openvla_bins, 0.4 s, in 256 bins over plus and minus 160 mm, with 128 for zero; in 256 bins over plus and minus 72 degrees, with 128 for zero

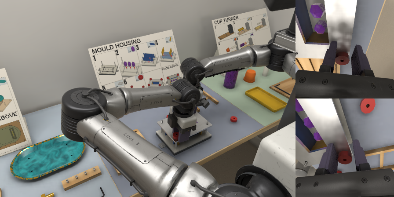R 163 40 985, 1 81 58, -38 -53 75, 32. L 116 125 866, 1 81 59, 39 54 -75, 32. Base. Camera 693, -1 -81 -59

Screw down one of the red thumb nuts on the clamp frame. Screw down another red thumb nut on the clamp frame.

140 128 129 128 132 131 54 114 130 127 128 133 132 53 128 128 128
